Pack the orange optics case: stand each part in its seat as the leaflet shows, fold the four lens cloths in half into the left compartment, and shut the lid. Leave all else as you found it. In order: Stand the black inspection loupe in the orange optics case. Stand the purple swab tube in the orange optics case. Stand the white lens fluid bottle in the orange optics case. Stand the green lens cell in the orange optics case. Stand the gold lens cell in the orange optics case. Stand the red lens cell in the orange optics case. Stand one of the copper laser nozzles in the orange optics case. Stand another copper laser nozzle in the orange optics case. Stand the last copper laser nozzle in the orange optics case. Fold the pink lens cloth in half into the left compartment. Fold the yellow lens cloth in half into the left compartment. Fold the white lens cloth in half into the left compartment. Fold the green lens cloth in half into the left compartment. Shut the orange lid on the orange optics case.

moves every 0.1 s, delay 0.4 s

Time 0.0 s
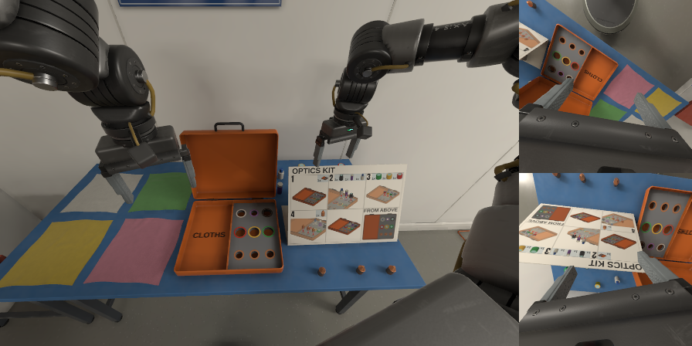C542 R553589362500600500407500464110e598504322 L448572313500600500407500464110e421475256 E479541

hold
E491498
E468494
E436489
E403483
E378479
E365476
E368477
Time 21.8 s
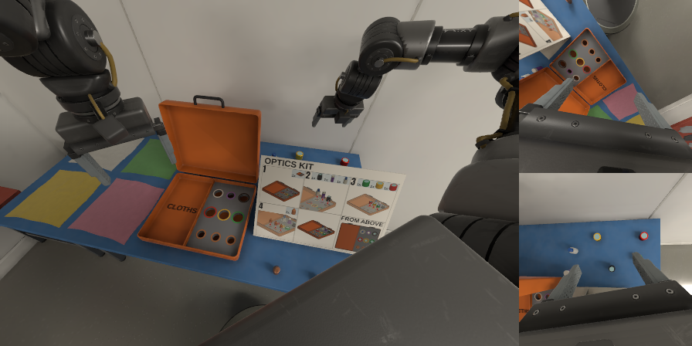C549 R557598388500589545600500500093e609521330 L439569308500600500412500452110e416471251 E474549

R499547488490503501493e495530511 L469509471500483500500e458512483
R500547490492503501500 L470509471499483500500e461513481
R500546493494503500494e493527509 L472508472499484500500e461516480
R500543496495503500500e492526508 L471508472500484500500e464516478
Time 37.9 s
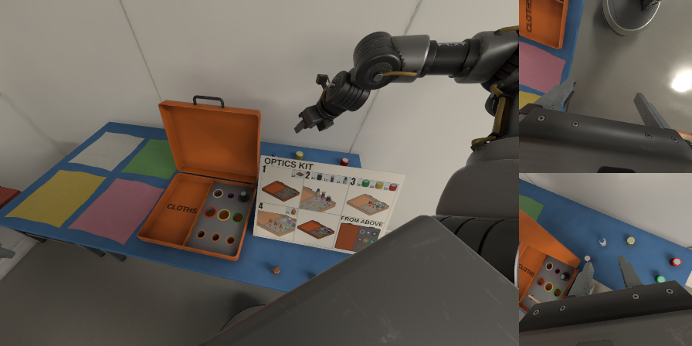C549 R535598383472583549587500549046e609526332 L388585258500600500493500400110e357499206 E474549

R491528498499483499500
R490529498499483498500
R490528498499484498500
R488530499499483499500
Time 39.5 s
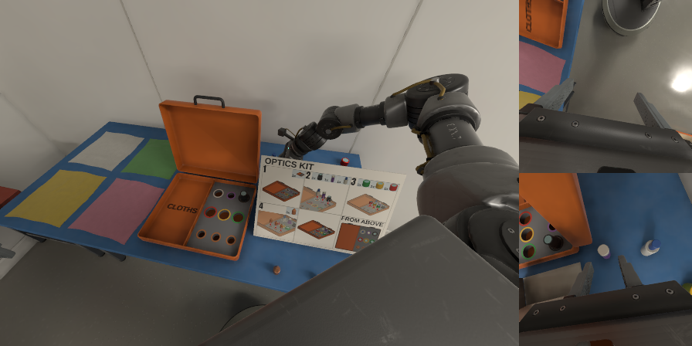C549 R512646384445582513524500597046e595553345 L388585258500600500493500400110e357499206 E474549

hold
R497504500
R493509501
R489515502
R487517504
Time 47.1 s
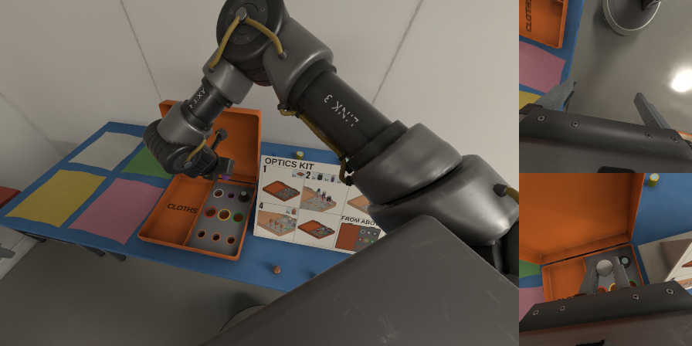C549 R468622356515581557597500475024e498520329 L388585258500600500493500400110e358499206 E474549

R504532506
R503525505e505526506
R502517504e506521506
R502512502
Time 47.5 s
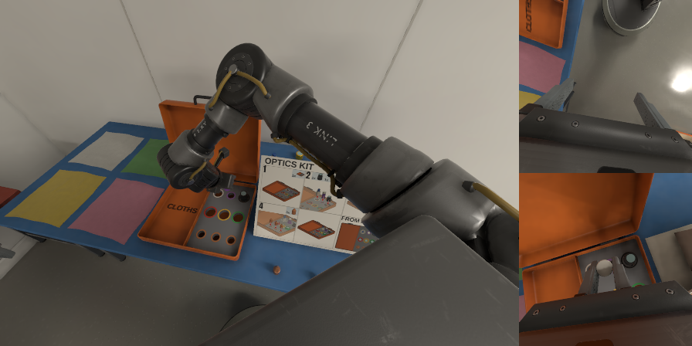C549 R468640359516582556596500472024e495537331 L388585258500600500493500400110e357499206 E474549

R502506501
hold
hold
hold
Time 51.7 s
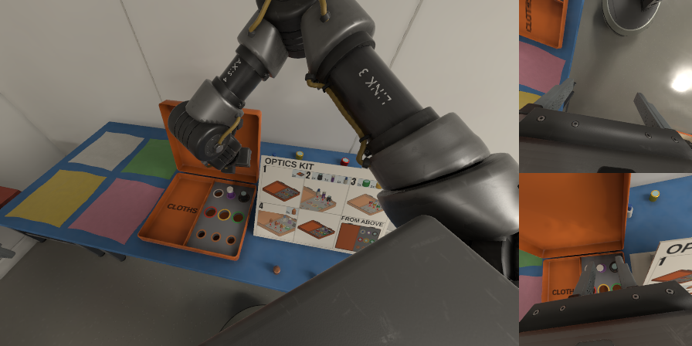C549 R480608355504581559600500492038e511510334 L388585258500600500493500400110e357499206 E474549

R540487522499493499504
R541495525499492500500
R541499527499492500500e570511508
R540501527499492500500e569517504
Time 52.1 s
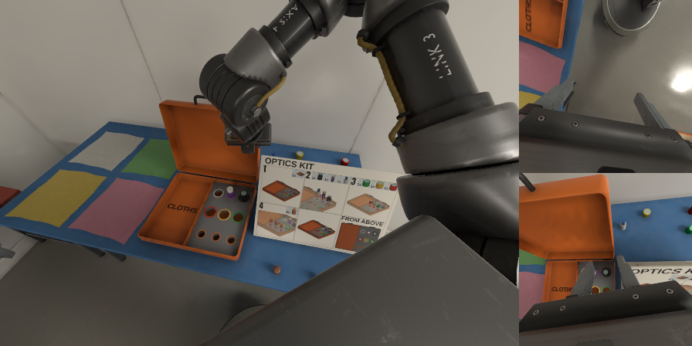C549 R493593359499581559600500501041e531497334 L388585258500600500493500400110e358499206 E474549

R539501526499491500505e572529503
R539502526499491499500e571533499
R539503527498491499500e566534494
R535509528497490499500e556540494
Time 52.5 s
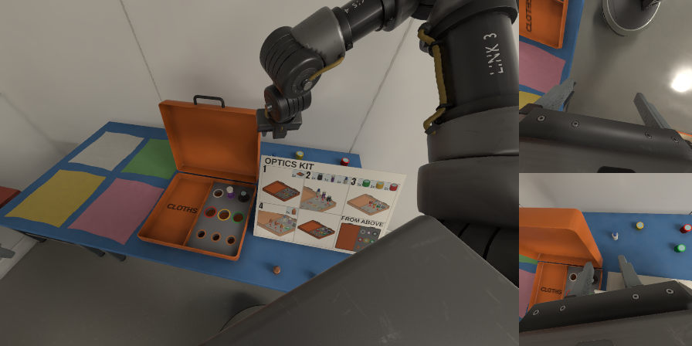C549 R510591370493582557599500513045e560499338 L388585258500600500493500400110e357499206 E474549

R529518529497488499500e544542495
R519529528496486498500
R506535525495484497503
R495541521494484496500
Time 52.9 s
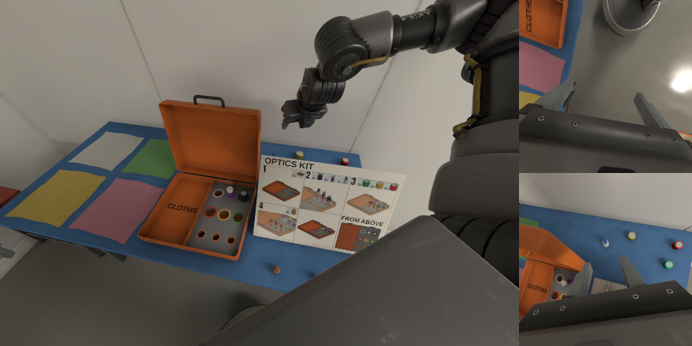C549 R526592381486584553597500526050e589512338 L388585258500600500493500400110e357499206 E474549

R489543518494485496500
R485544516494487496500e475523518
R484544515495488497500
R483544514496490498500
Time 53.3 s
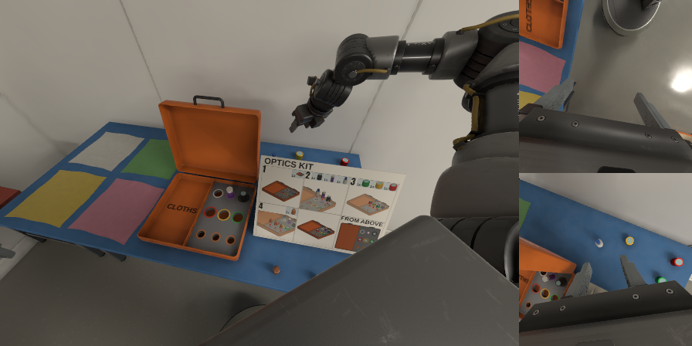C549 R532605393479588543589500545053e601527338 L388585258500600500493500400110e357499206 E474549

R482543514497492498500
R481540513498494498500
R482535511499495499500
R485528509499497499500
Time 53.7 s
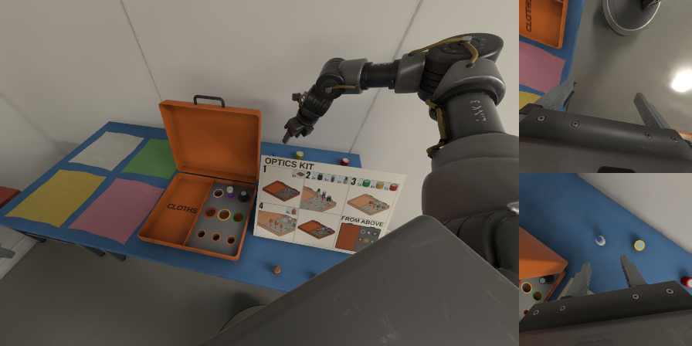C549 R527624400476592531579500561053e592536345 L388585258500600500493500400110e357499206 E474549

R489522507500498500500
R492516505500498500500
R494511503
R497506502
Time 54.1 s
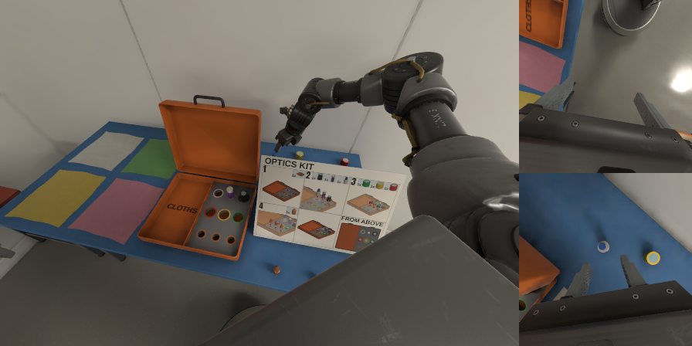C549 R520640405476594526574500567053e579545350 L388585258500600500493500400110e358499206 E474549

hold
hold
hold
R499505501
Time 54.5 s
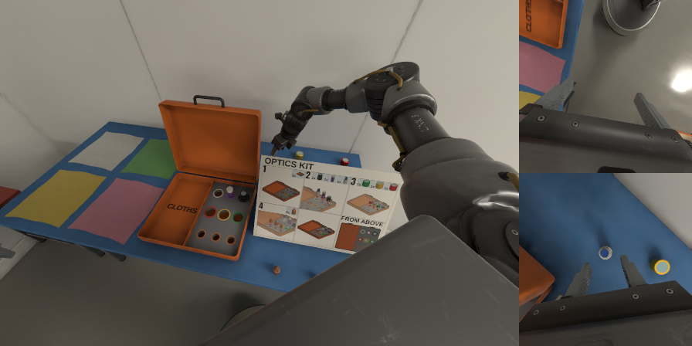C549 R517647407476594525572500569053e572551352 L388585258500600500493500400110e357499206 E474549

R497512503
R495518505
R494521506
R494522505
R495519505
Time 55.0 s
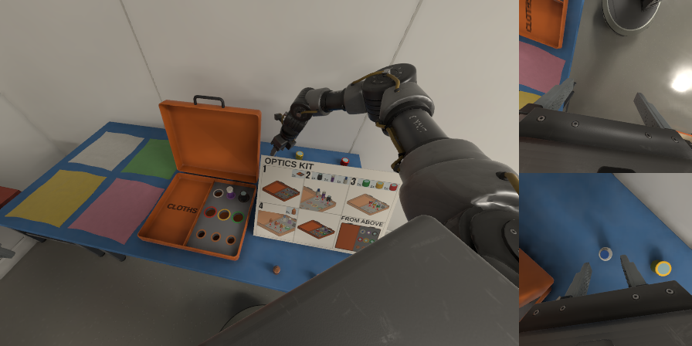C549 R516648408476594525572500569053e571551352 L388585258500600500493500400110e357499206 E474549

R496515504
R497511503
hold
hold
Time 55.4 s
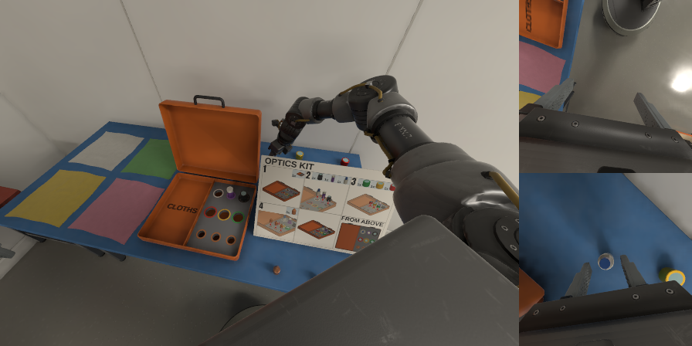C549 R514657410476594525572500569053e566558352 L388585258500600500493500400110e357499206 E474549

hold
hold
R500500500
R500500500500500500497
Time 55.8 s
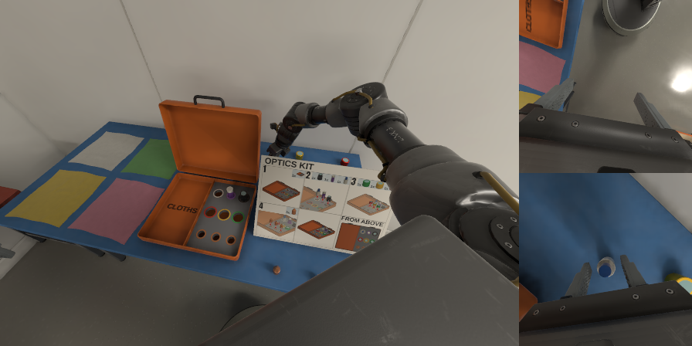C549 R513661411476594525572500569053e562562353 L388585258500600500493500400110e357499206 E474549

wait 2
R500500500500500500497
R500500500500500500497
hold
R500500500500500500497
hold
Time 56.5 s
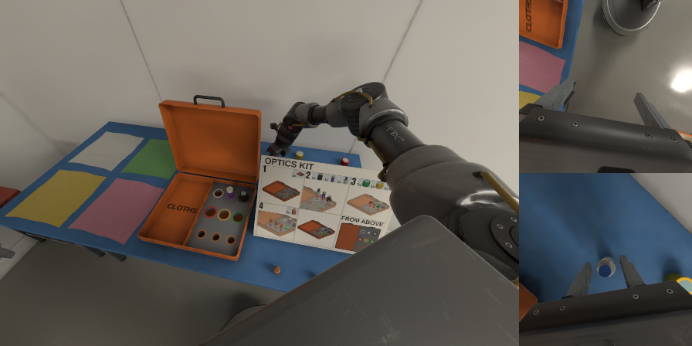C549 R513661411476594525572500569050e563562353 L388585258500600500493500400110e357499206 E474549

R500500499500500500497
hold
R500500500500500500497
hold
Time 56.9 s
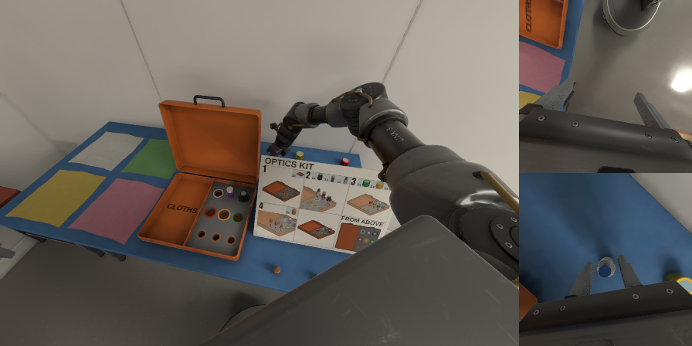C549 R513661411476594525572500569044e562562353 L388585258500600500493500400110e357499206 E474549

R500500500500500500497
hold
R501499500500500500497
hold
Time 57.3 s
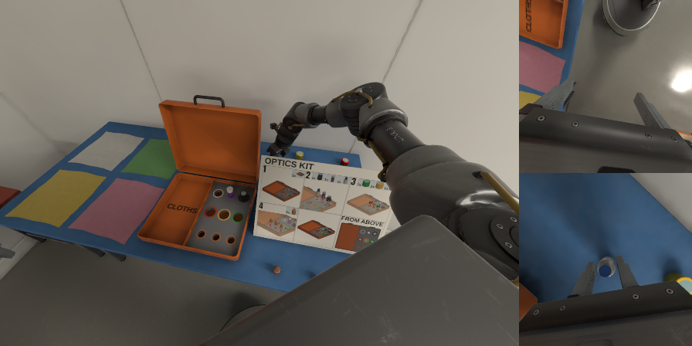C549 R513661411476594525572500569038e562562353 L388585258500600500493500400110e357499206 E474549

R500500500500500500497
hold
R500500500500500500497
hold
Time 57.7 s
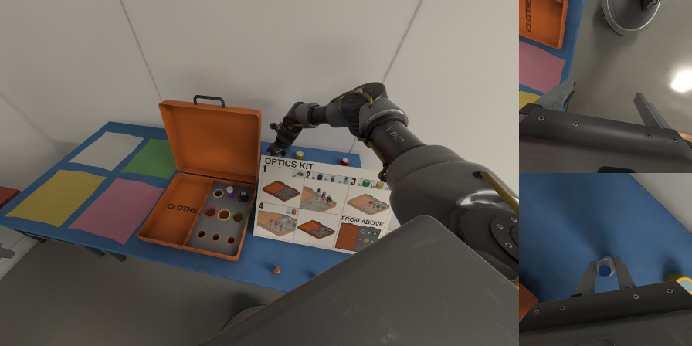C549 R513661411476594525572500569032e562562353 L388585258500600500493500400110e357499206 E474549

R500500500500500500497
R500500500500500500497
R500500500500500500497
R500500500500500500497
R500500500500500500497
R501497499500500500497
R502491498500500500497
R504481496500500500497
R506472494500500500497
R509464493501501500497
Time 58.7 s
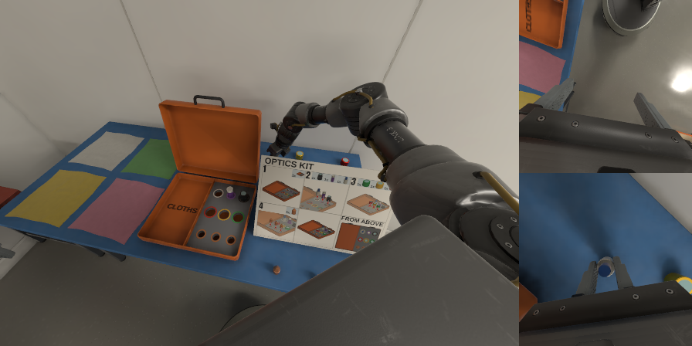C549 R513661411476594525572500569029e562562353 L388585258500600500493500400110e357499206 E474549

R512459490501502501497e527469496 Le500500500
R515456489501503501497
R517455488501504502497
R517456487502505502500
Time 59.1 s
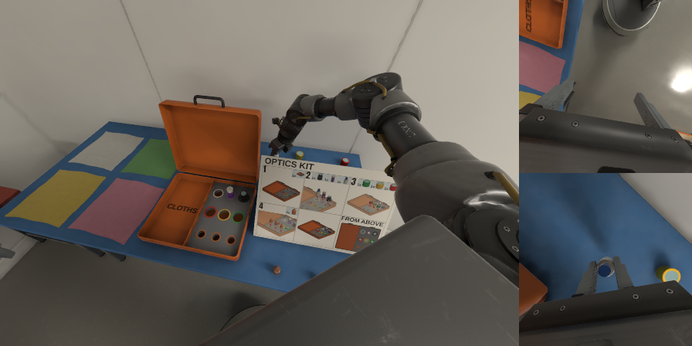C549 R515652409476594525573500569029e567556352 L388585258500600500493500400110e357499206 E474549

R517456487502505502500
R516456487502506502500
R514456487503507502500
R513455486504509502500e524479485
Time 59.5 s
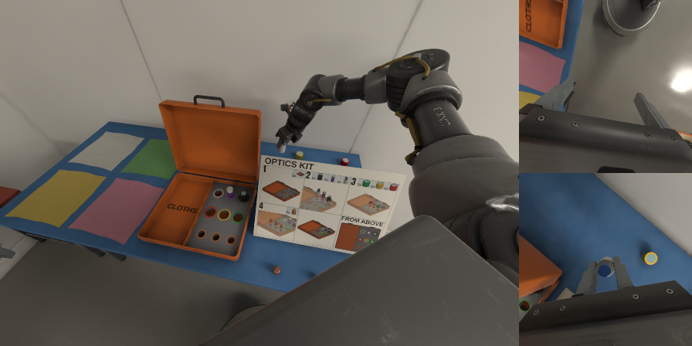C549 R522633405475593529576500565029e580544350 L388585258500600500493500400110e357499206 E474549

R512455485505510503500e522478484
R510455484506511503500
R509454483506512503500
R502456481506513503500
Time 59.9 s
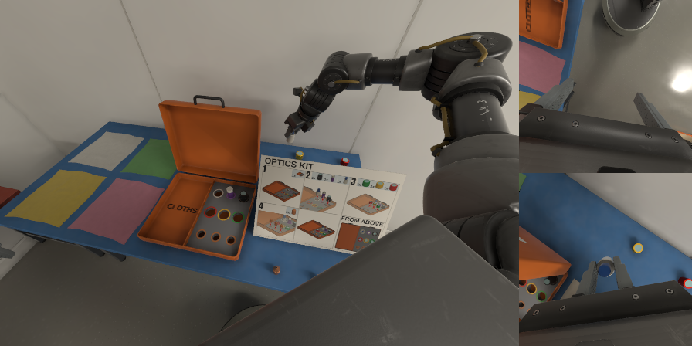C549 R528614399476590535582500558029e593535344 L388585258500600500493500400110e357499206 E474549

R492461478506513503500
R480469476505512502500
R469479474504511501500e462464507
R462489474502509501500e449461508
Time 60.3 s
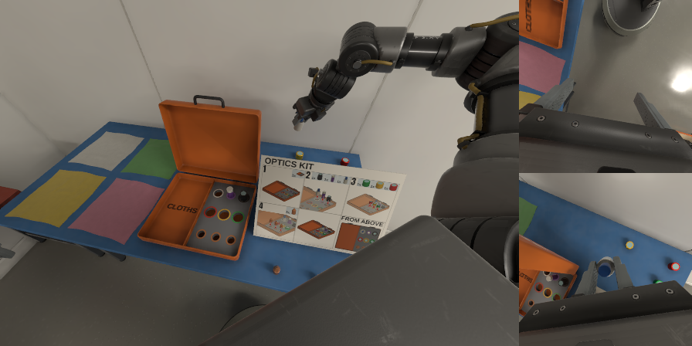C549 R532595392478585547590500543029e602527337 L388585258500600500493500400110e357499206 E474549

R458495474501507500500e442463507
R458499475501506500500e437465503
R459500476501506500500e435469500
R459500476501506501500e435475496
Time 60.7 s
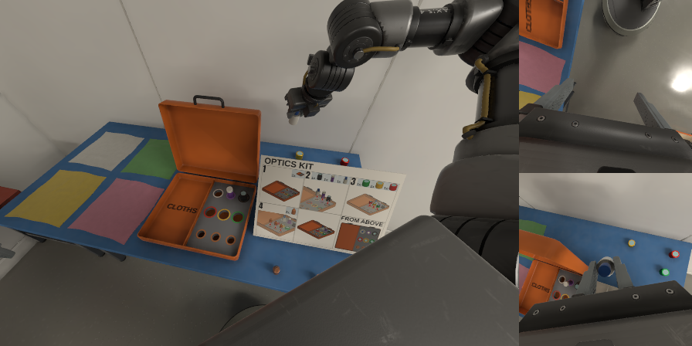C549 R523583381484581557596500527029e595516337 L388585258500600500493500400110e357499206 E474549

R458502475500506501500e432475489
R458504477500506500500e433481487
R459508479499507500500e436493489
R459516481498508501500e440505492
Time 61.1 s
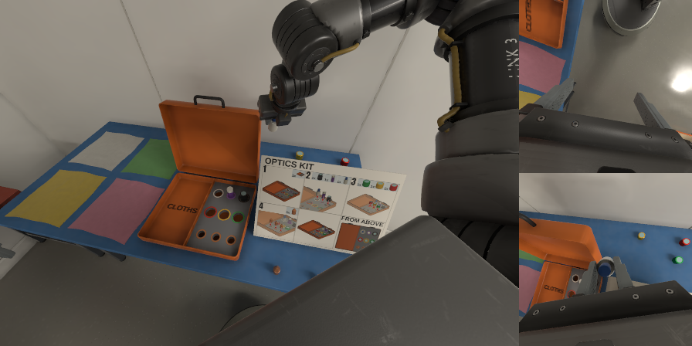C549 R506583371489580559598500518029e569501339 L388585258500600500493500400110e357499206 E474549

R461522484497508501500
R464528488496509501500
R467533492495509501500
R469538495494509501500
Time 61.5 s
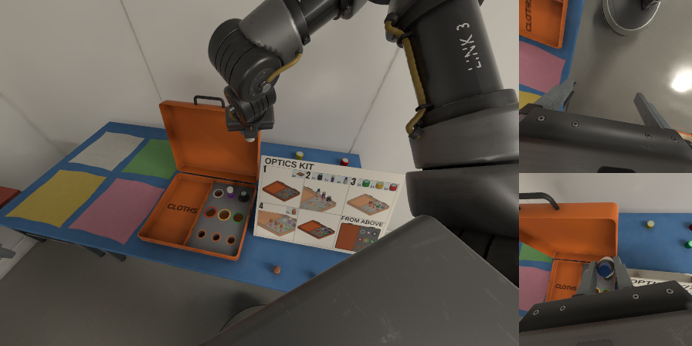C549 R488586361495580560600500508029e541494334 L388585258500600500493500400110e357499206 E474549

R472540497493510501500
R474541499493510501500
R475541499493509501500
R477541501494508501500e474535498
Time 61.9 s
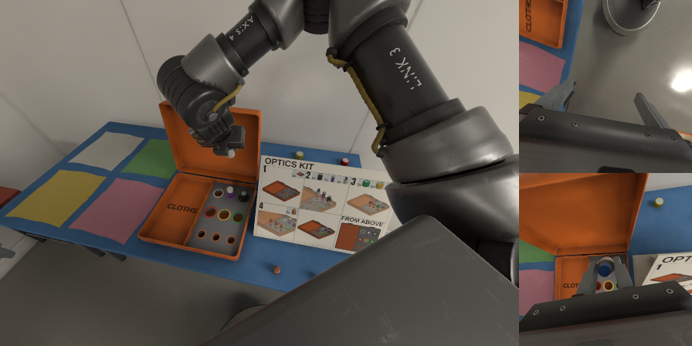C549 R473598356502584555600501494029e519502333 L388585258500600500493500400110e357499206 E474549

R480543502494508501500e478536498
R484544506495506502500e486542503
R490545510495503502500e494541506
R496545513496501502497
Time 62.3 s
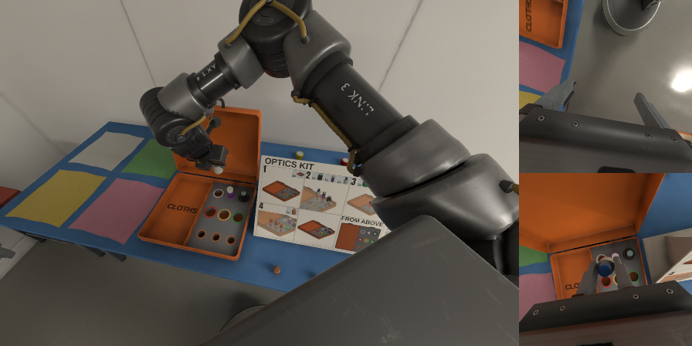C549 R461616356509589544598500480029e505518333 L388585258500600500493500400110e357499206 E474549

R500540514497500502497e502537507
R501534510498500501497e505535507
R501530506498500501497e503530503
R500523502499500501497e501524501 Le502497500
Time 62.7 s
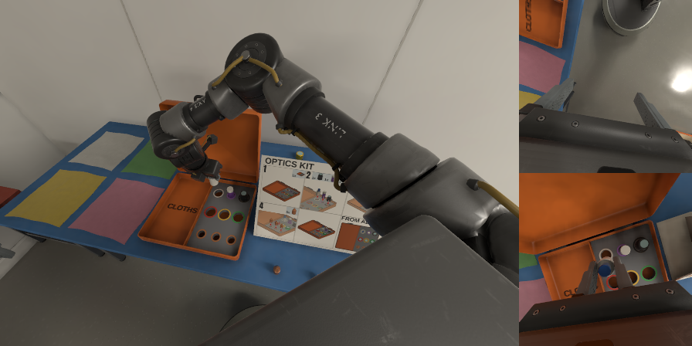C549 R455635359511593536596500472029e498535334 L388585258500600500493500400110e358499206 E474549

R500516501500500500497e503520501
R500509500e502512500
R501504500501500500497e501505500
R500500500501500500497e500498499
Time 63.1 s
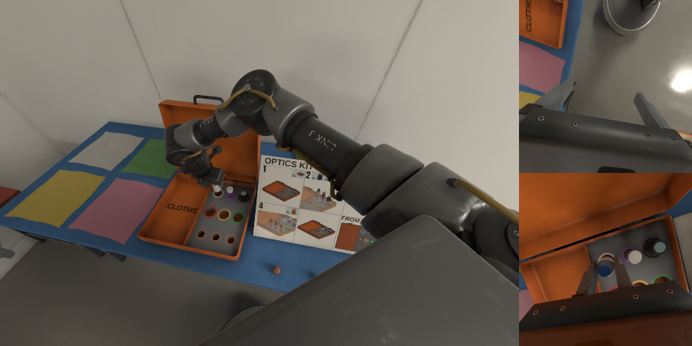C549 R455649363509594533596500472029e499549336 L388585258500600500493500400110e357499206 E474549

R500500499500500500497e501500500
hold
R501499500500500500497
R500499501500500500497
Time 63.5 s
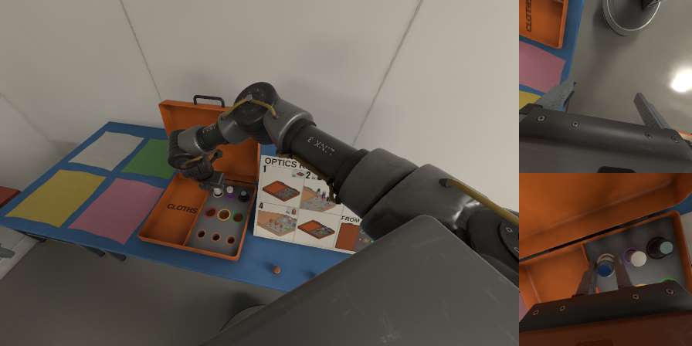C549 R455653363509594534596501472029e499555336 L388585258500600500493500400110e358498206 E474549

R500499500500500500497
hold
R500500500500500500497
R500502501500500500497
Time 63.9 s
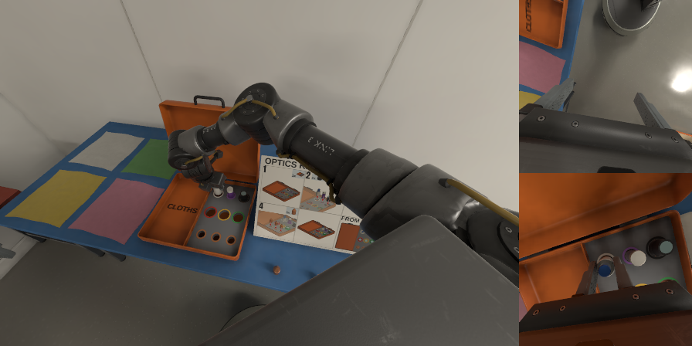C549 R455653363509594534596500472029e499555336 L388585258500600500493500400110e358499206 E474549

R500505501500500500497
R499506500500500500497
R500506500500500500497
R500506500
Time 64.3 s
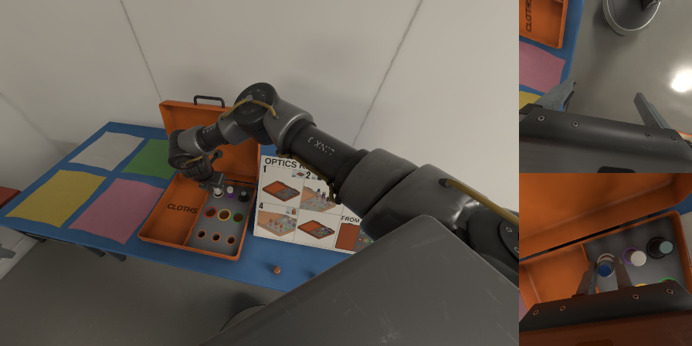C549 R455653363509594534596500472029e499555336 L388585258500600500493500400110e358499206 E474549

R500505500500500500497
R500505500500500500497
R501505500500500500497
R500506500500500500497
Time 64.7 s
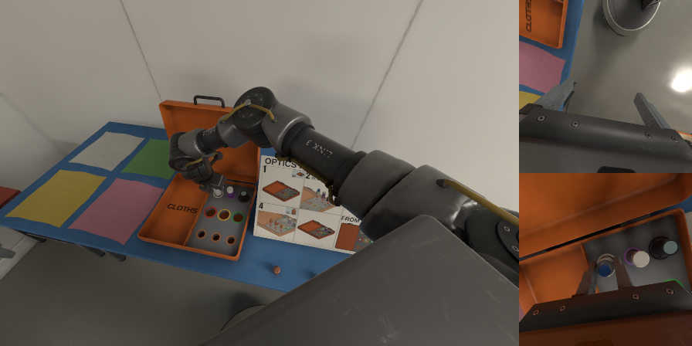C549 R455656363510594533596500472029e499557335 L388585258500600500493500400110e358499206 E474549

R500505500500500500497
R500503500
R500501500500500501497
hold
